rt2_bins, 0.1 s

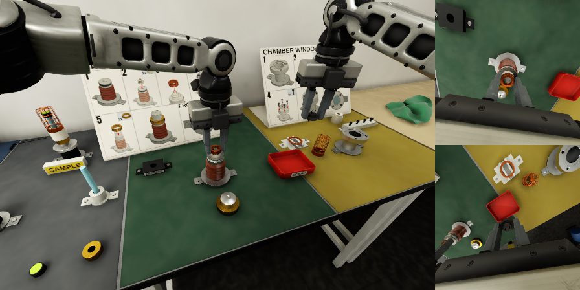R 564 -196 179, -1 0 -100, 0 -100 0, 27. L 499 42 107, 0 0 -100, 38 -92 0, 28. Base. Head 5 37. Camera 127 7 394, 80 6 -60, 8 -100 0

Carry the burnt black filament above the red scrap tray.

0 128 128 128 128 128 128 206 128 128 128 128 128 128 130 128 128 128 128 128
